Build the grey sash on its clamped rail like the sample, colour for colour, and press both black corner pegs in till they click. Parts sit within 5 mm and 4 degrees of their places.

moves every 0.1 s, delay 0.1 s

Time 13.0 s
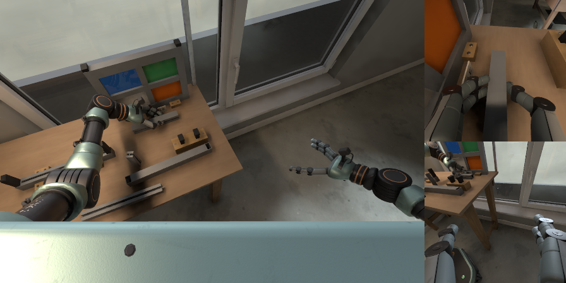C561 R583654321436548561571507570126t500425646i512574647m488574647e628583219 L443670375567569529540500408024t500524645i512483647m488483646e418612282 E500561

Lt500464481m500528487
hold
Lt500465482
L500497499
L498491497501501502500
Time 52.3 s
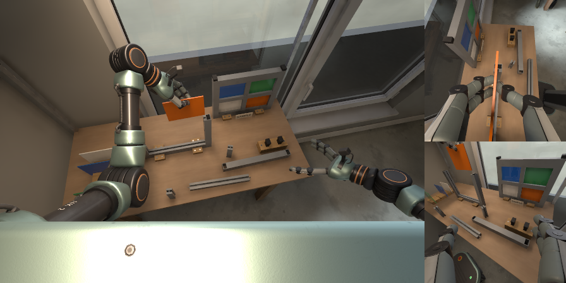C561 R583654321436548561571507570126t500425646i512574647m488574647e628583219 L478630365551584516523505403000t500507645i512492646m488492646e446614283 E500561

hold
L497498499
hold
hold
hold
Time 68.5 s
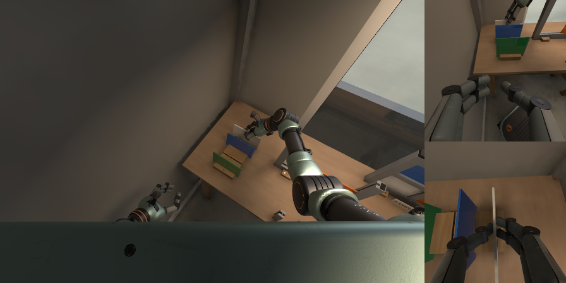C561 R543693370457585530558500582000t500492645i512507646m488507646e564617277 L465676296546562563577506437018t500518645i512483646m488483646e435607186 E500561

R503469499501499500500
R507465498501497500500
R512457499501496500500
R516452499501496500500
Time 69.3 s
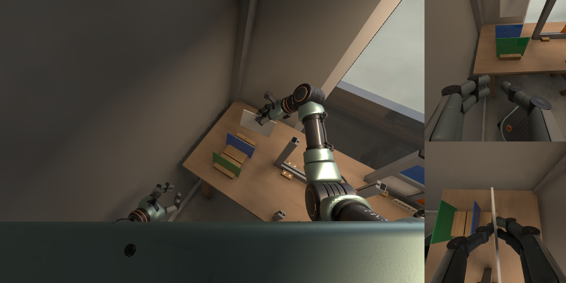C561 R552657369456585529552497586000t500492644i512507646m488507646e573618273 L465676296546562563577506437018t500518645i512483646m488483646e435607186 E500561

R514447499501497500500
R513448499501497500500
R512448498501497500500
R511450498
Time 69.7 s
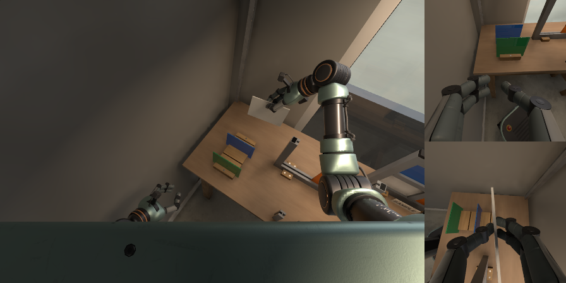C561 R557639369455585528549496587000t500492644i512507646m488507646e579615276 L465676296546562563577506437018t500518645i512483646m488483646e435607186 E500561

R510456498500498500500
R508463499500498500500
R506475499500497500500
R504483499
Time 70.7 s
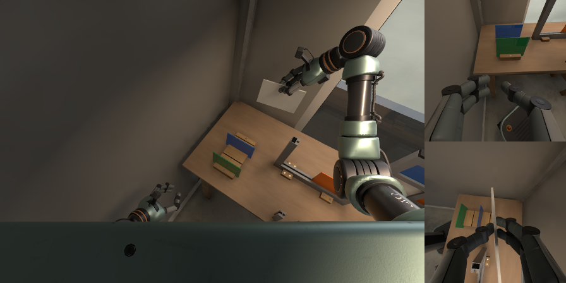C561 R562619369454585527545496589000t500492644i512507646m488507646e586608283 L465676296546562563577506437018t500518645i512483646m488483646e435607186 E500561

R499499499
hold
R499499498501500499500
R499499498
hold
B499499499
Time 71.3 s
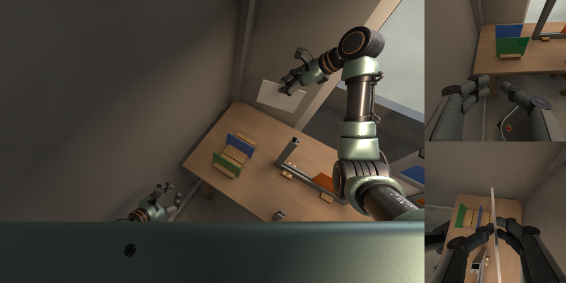C561 R562619369455585528545495589000t500492644i512507646m488507646e586608283 L465676296546562563577506437018t500518645i512483646m488483646e435607186 E500561

B491496491
B478490478
B463483463
B454479454
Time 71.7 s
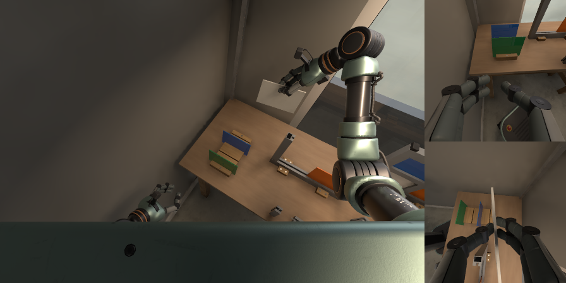C561 R562620367455585527545495589000t500492644i512507646m488507646e588608279 L465676294547562563577506437018t500518645i512483646m488483646e436607182 E500561

B450477451
B457480458
B467485467
B485493484
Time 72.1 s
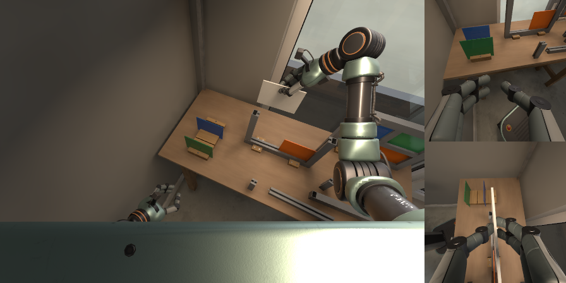C561 R561619369454584528545494589000t500492644i512507646m488507646e582608288 L464675297546562564577507437018t500518645i512483646m488483646e432607190 E500561

hold
hold
hold
hold
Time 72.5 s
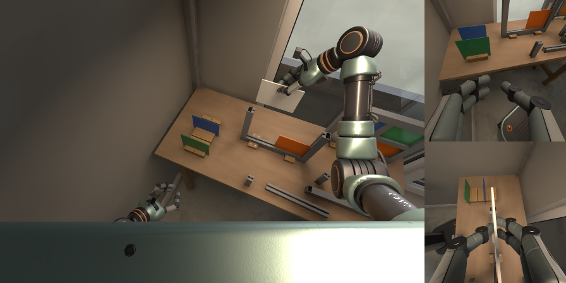C561 R562620368455585527545495589000t500492644i512507646m488507646e587608281 L465676295547562563577506437018t500518645i512483646m488483646e436607184 E500561

hold
hold
hold
hold
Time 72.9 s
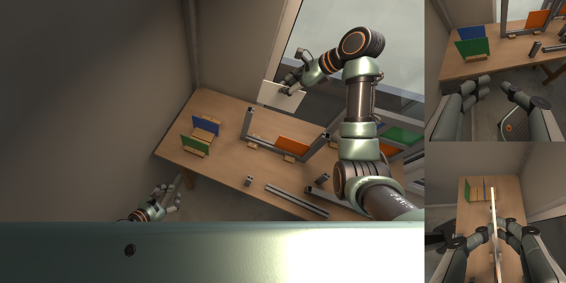C561 R562619369455585528545495589000t500492644i512507646m488507646e585608284 L464676296546562564577507437018t500518645i512483646m488483646e434607187 E500561

hold
Rt500523487i500480490
R500502499
R499510498
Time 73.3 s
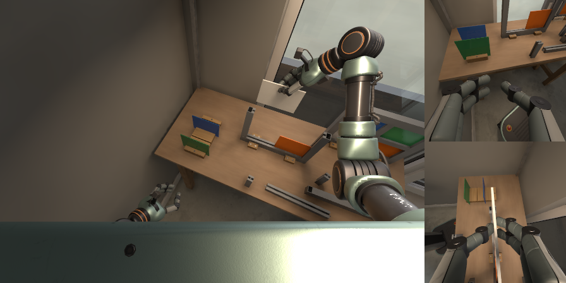C561 R562620369455585527545495589000t500492644i512507646m488507646e586608282 L465676296546562563577506437018t500518645i512483646m488483646e435607186 E500561

R497519499501501499500
R496524501
R496524502
R498520501
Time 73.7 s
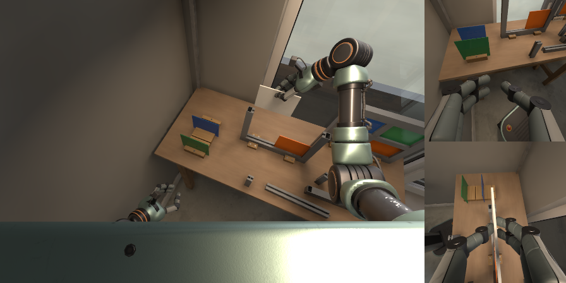C561 R560629370456585528546494589000t500492644i512507646m488507646e583611281 L465676296546562563577507437018t500518645i512483646m488483646e435607186 E500561

R499514499501500500500
R500506498
hold
hold
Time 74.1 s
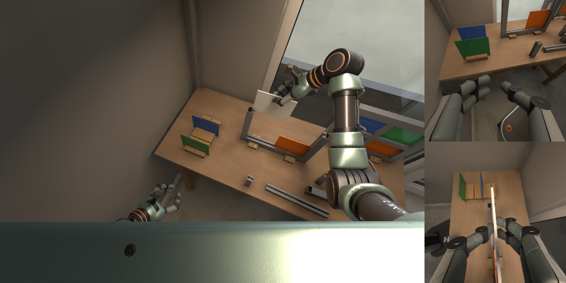C561 R560633370456585529545493589000t500492644i512507646m488507646e582612279 L465676296546562563577506437018t500518645i512483646m488483646e435607186 E500561

hold
hold
R501502498500501500500
R502506497
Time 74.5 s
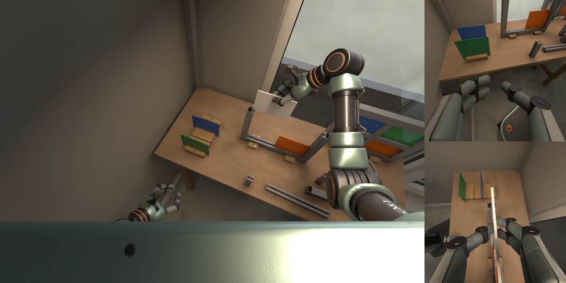C561 R561634370456585529546493589000t500492644i512507646m488507646e583612278 L465676296546562563577506437018t500518645i512483646m488483646e435607186 E500561

R502508497
R500506498
R499504499
R499501499
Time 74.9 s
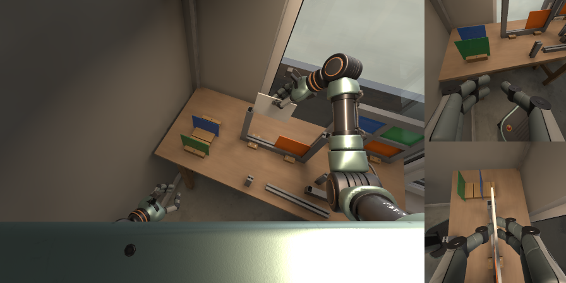C561 R561637369456585529546494588000t500492644i512507646m488507646e583613277 L465676296546562563577506437018t500518645i512483646m488483646e435607186 E500561

hold
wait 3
R500498498
hold
hold
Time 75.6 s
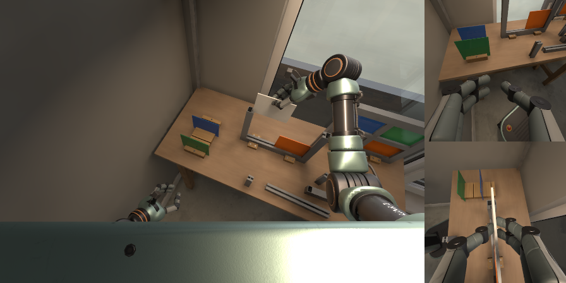C561 R561637369456585529546493588000t500492644i512507646m488507646e583613277 L465676296546562563577506437018t500518645i512483646m488483646e435607186 E500561

hold
R500509499
R500521499
R499530498
R499533499
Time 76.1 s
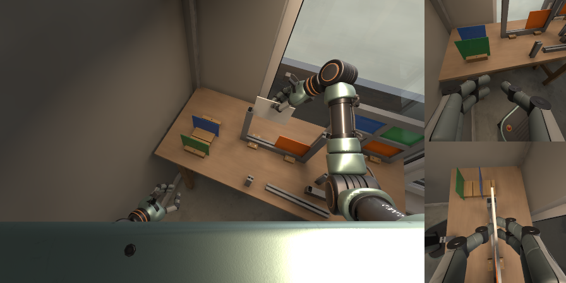C561 R561642369456585529546494588000t500492644i512507646m488507646e582614276 L465676296546562563577506437018t500518645i512483646m488483646e435607186 E500561

R499535499
R500534499
R500534499
R500535498
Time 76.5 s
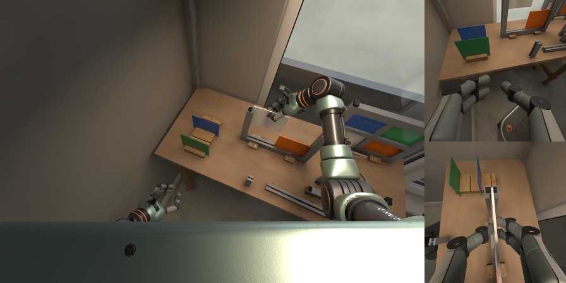C561 R561659369456585529546494588000t500492644i512507646m488507646e580616273 L465676296546562563577506437018t500518645i512483646m488483646e435607186 E500561

R499535498
R499534498
R500533499
R500534499
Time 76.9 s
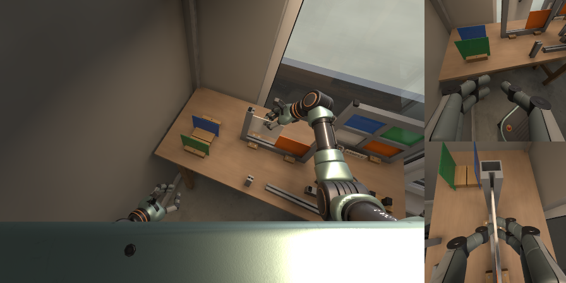C561 R561672369456585529546494588000t500492644i512507646m488507646e578617273 L465676296546562563577506437018t500518645i512483646m488483646e435607186 E500561

R500529499
R499525498
R499517499
R498512500
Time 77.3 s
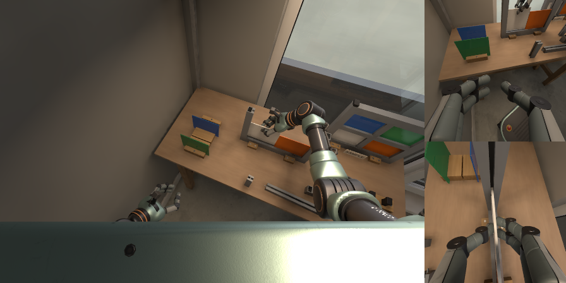C561 R561684369456585529546494588000t500492644i512507646m488507646e576616275 L465676296546562563577506437018t500518645i512483646m488483646e435607186 E500561

R499509500
R499508499
hold
R500500499
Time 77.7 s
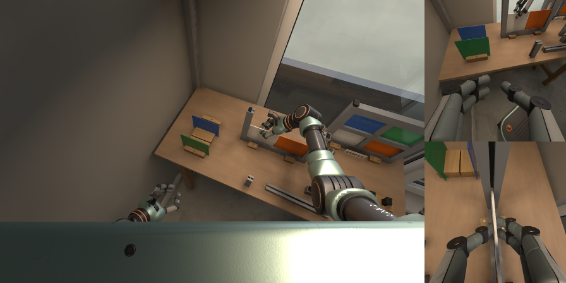C561 R560688369456585529546493588000t500492644i512507646m488507646e575616276 L465676296546562563577506437018t500518645i512483646m488483646e435607186 E500561

R500500499
hold
Rt500517491i500485492m500485492
Rt500506498i500495498m500495498
Rt500499500i500501500m500501500
Rt500498500i500502500m500502500
Rt500497500i500503500m500503500
Rt500496500i500504500m500504500
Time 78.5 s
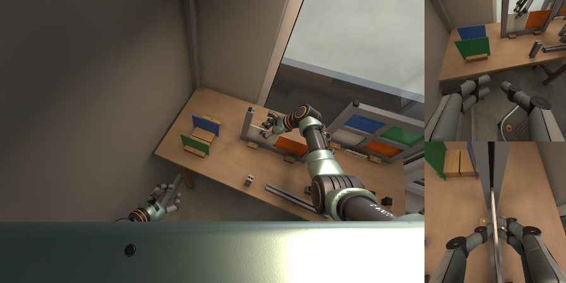C561 R560688369456585529546493588002t500490645i512509647m488509647e575616277 L465676296546562563577506437018t500518645i512483646m488483646e435607187 E500561

Rt500491500i500508500m500508500
Rt500494500
hold
hold
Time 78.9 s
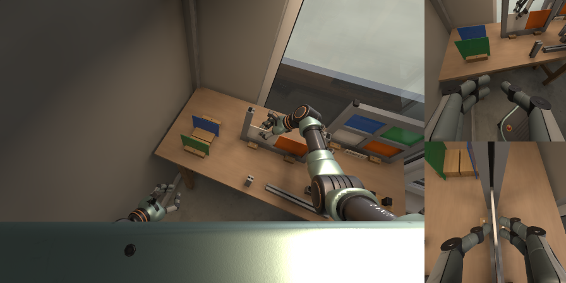C561 R560688369456585529546493588015t500483645i512515647m488515646e575616277 L465676296546562563577506437018t500518645i512483646m488483646e435607186 E500561

hold
Rt500499501
hold
hold
hold
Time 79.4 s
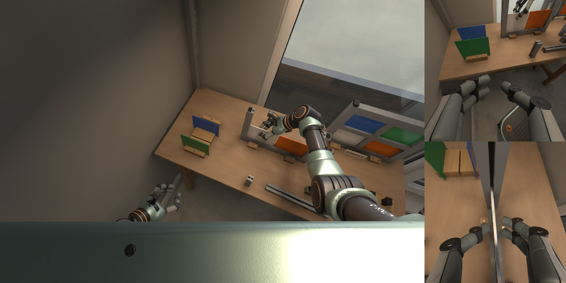C561 R560688369456585529546494588019t500481646i512517647m488517647e575616277 L465676296546562563577506437018t500518645i512483646m488483646e435607186 E500561

R503489497
R506478494t500497500i500504500m500504500
R508469487t500488500i500512500m500512500
R506467479499500500500i500512500m500512500
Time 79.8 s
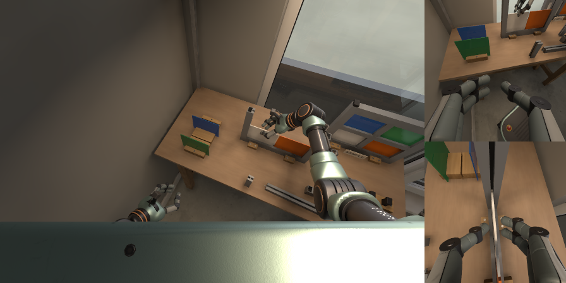C561 R562683368456585529546493588022t500480646i512519647m488519647e576617274 L465676296546562563577506437018t500518645i512483646m488483646e435607186 E500561

R500473466498500501500
R494482455
R488494447498500501500
R484501445
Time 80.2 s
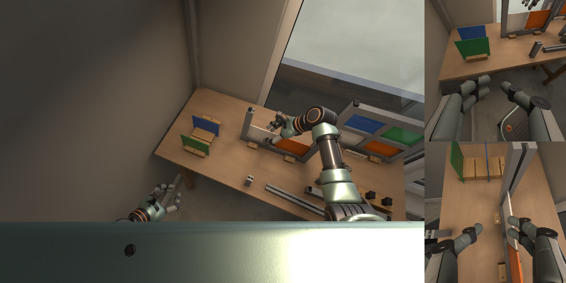C561 R561673353456585528547495588043t500469646i512529647m488529647e581621260 L465676296546562563577506437018t500518645i512483646m488483646e435607186 E500561

R482506445498500501500
R482508447
R482510449498501501500
R482512451
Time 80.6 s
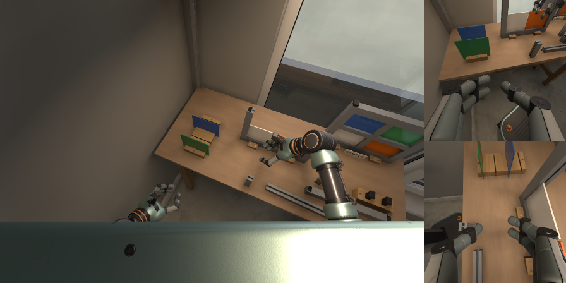C561 R554676332455585527547497588043t500469646i512530647m488530647e581624239 L465676296546562563577506437018t500518645i512483646m488483646e435607187 E500561

R484513457498500501500
R486513465
R489513477498500500500
R492511487
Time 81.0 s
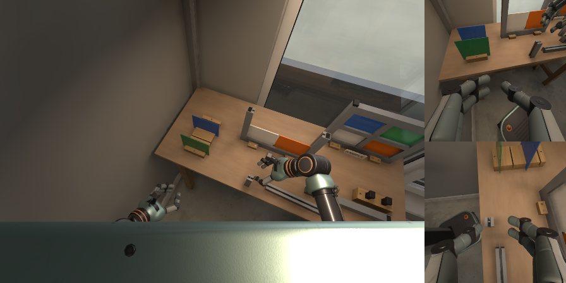C561 R547682315455586525548499588043t500469646i512530647m488530647e577624223 L465676296546562563577507437018t500518645i512483646m488483646e435607187 E500561

R496507495
hold
hold
hold
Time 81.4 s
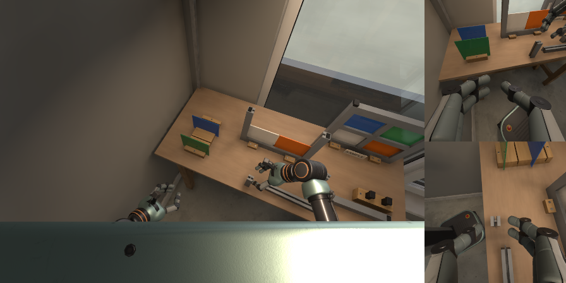C561 R546684313455586524548500588043t500469646i512530647m488530647e574624220 L465676296546562563577506437018t500518645i512483646m488483646e435607187 E500561

hold
hold
R499499500
R499500501
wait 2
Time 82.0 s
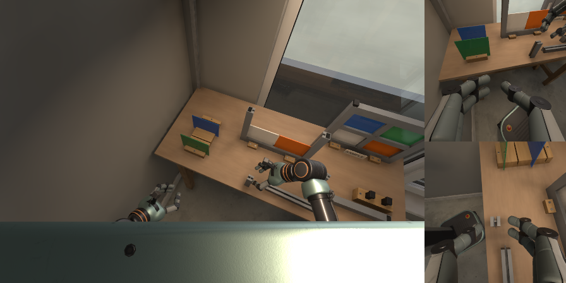C561 R546684314455586524548500588043t500469646i512530647m488530647e574624221 L465676296546562563577506437018t500518645i512483646m488483646e435607187 E500561

hold
R498510500
R496521501500500501500t500505500i500496500m500496500
R493528503t500505499i500497500m500497500
R492527504t500513496i500490498m500490498
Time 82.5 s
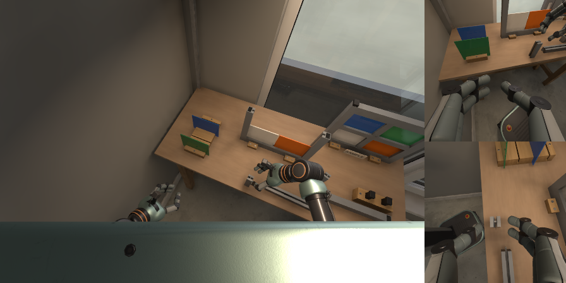C561 R545689314455586524548501588042t500470646i512529647m488529647e572625222 L465676296546562563577507437018t500518645i512483646m488483646e435607187 E500561

R493523504t500504499i500497499m500498499
R495517502t500511497i500491498m500492498
R498508501t500496502i500502501m500501501
R499502500i500502501
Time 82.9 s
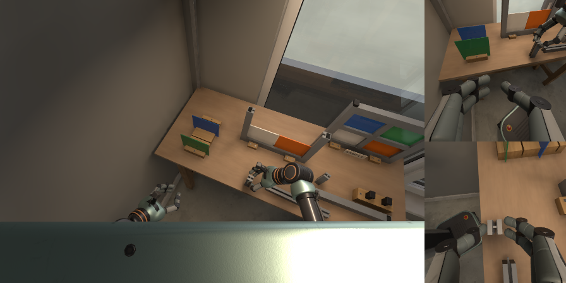C561 R542699315454586524548501588023t500481643i512521645m488522645e568626225 L465676296546562563577506437018t500518645i512483646m488483646e435607187 E500561

Rt500492502
Rt500497501
Rm500501500
hold
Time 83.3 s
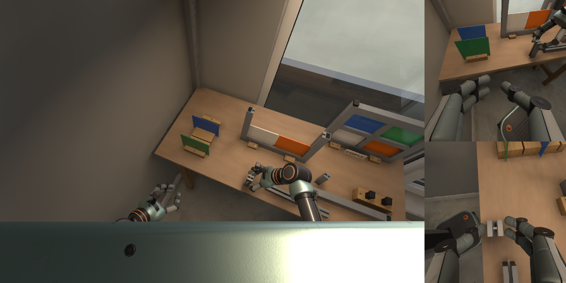C561 R542699316454586524548501588032t500474646i512524646m488524646e567626225 L465676296546562563577506437018t500518645i512483646m488483646e435607187 E500561

Rt500504500i500496500m500496500
Rt500506500
Ri500495500m500495500
Rt500506500i500495500m500495500
Rt500506500i500495500m500495500
Rt500501500i500499500m500501500
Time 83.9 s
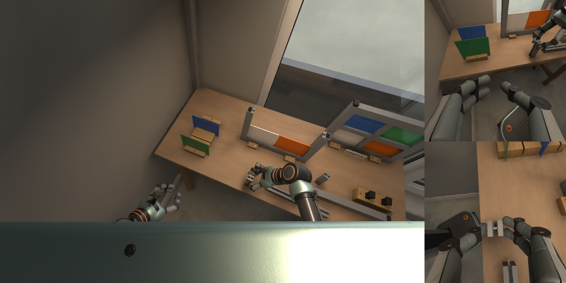C561 R542699316454586524548501588022t500480646i512519646m488519647e567626225 L465676296546562563577506437018t500518645i512483646m488483646e435607187 E500561

Rt500510496i500493498m500493498
Rt500520490i500486494m500485494
Rt500527486i500480491m500479491
Rt500525487
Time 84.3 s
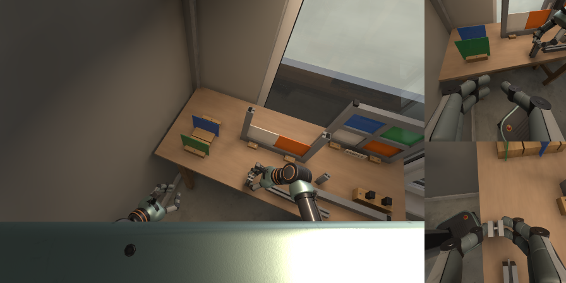C561 R542699315454586524548501588018t500483645i512518646m488519646e567626225 L465676296546562563577506437018t500518645i512483646m488483646e435607187 E500561

Ri500479492m500479492
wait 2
R503490504
R508481510
R517475522501499500500
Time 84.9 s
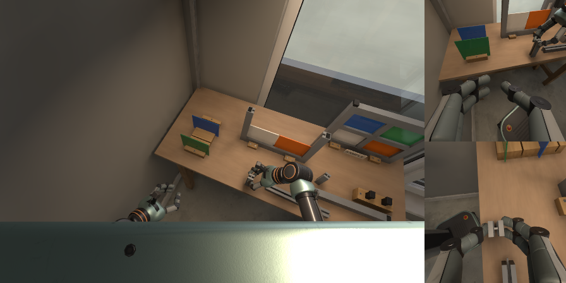C561 R543697317454586524548501588018t500483645i512518646m488518646e568626226 L465676296546562563577506437018t500518645i512483646m488483646e435607187 E500561

R525474532
R529472539500499500500
R529471540500499500500
R529468539
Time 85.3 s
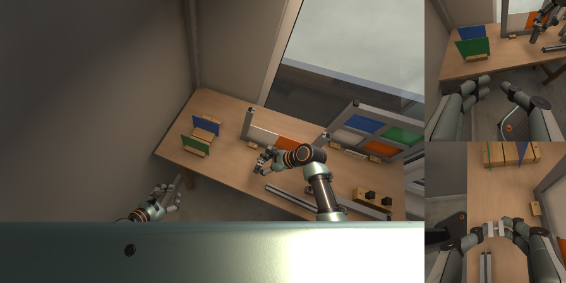C561 R554685331454586524546500589018t500483645i512518646m488518646e579625239 L465676296546562563577506437018t500518645i512483646m488483646e435607187 E500561

R528466537501499499500
R527464536
R526463535501499500500
R527463535500499500500
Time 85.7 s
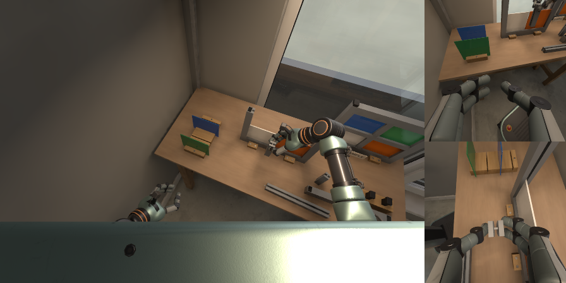C561 R565672345454586524545499589018t500483645i512518646m488518646e586622249 L465676296546562563577506437018t500518645i512483646m488483646e435607187 E500561

R525467533500499500500
R523472531
R519481525501499499500
R513495516
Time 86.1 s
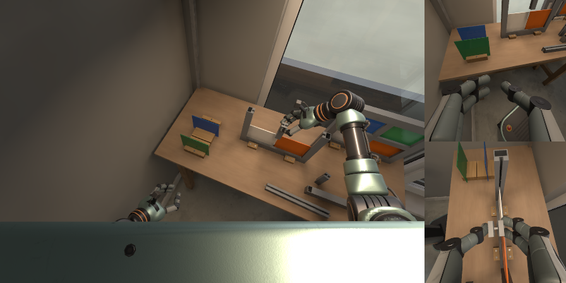C561 R575660358454585523544499590018t500483645i512518646m488518646e592615264 L465676296546562563577506437018t500518645i512483646m488483646e434607186 E500561

R506506508
R501508501
hold
R499499498500500500500
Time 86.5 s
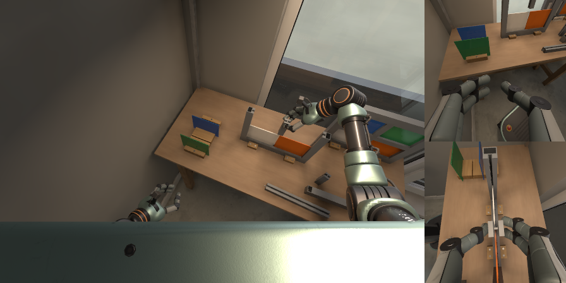C561 R578662361454586524544499590018t500483645i512518646m488518646e592613269 L465676296546562563577506437018t500518645i512483646m488483646e435607186 E500561

hold
hold
R500499499
R500499499t500524489i500479491m500479491
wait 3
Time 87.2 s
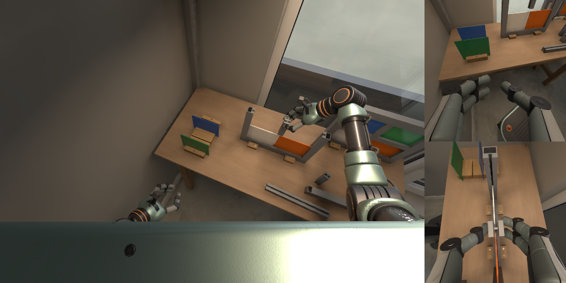C561 R578662361454586523544499590018t500483645i512518646m488518646e592613269 L465676296546562563577506437018t500518645i512483646m488483646e435607186 E500561

hold
R499498498
hold
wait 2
R499503498
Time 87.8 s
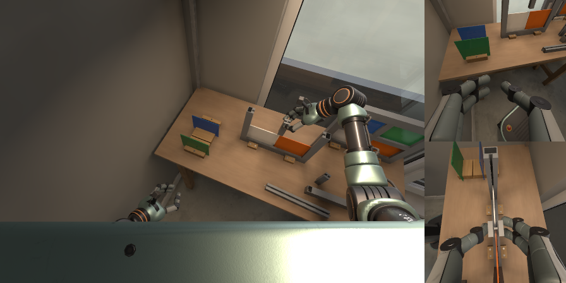C561 R578661361454586523544499590018t500483645i512518646m488518646e592613269 L465676296546562563577506437018t500518645i512483646m488483646e435607186 E500561

R499508497501500500500
R499510497
R499508498
R499507498
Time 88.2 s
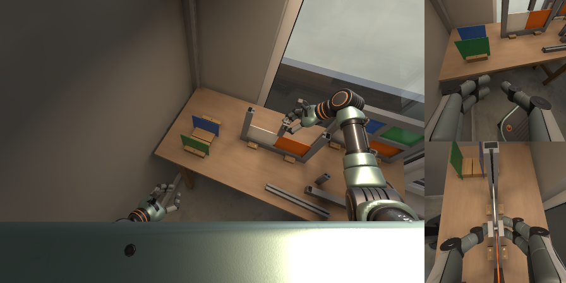C561 R578665361454585524544498590018t500483645i512518646m488518646e592614268 L465676296546562563577506437018t500518645i512483646m488483646e435607186 E500561

R499505499
R500503499
hold
hold
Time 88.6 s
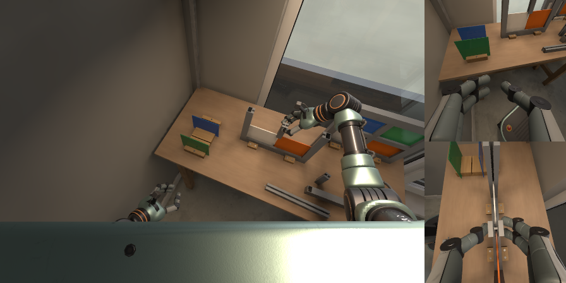C561 R578667361454585524544498590018t500483645i512518646m488518646e591614268 L465676296546562563577506437018t500518645i512483646m488483646e435607186 E500561

hold
R499510499
R499522499
R499531498
R500533499
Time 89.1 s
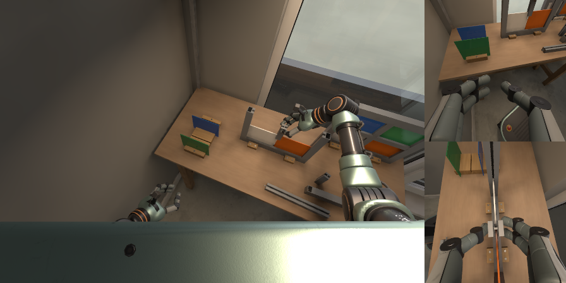C561 R578672361454585524544498590018t500483645i512518646m488518646e590615269 L465676296546562563577506437018t500518645i512483646m488483646e435607186 E500561

R500532499
R500527499
R500520498
R500513499
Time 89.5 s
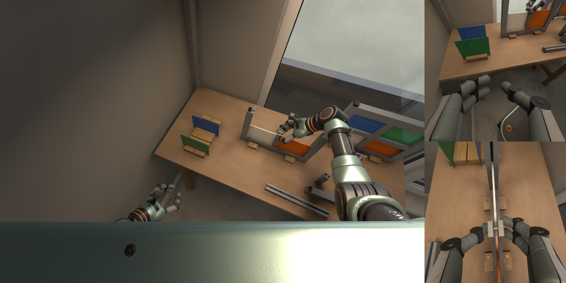C561 R578685360454585524543498590018t500483645i512518646m488518646e587614272 L465676296546562563577506437018t500518645i512483646m488483646e435607186 E500561

R499510499
R499507499
R500503499
R500501499
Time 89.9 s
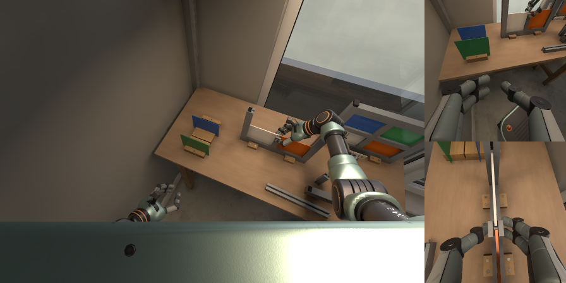C561 R578690360454585524543498590018t500483645i512518646m488518646e585614274 L465676296546562563577506437018t500518645i512483646m488483646e435607186 E500561

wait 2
Rt500518493i500484494m500484494
Rt500506498i500494498m500494498
Rt500499500i500501500m500501500
Rt500498500i500502500m500502500
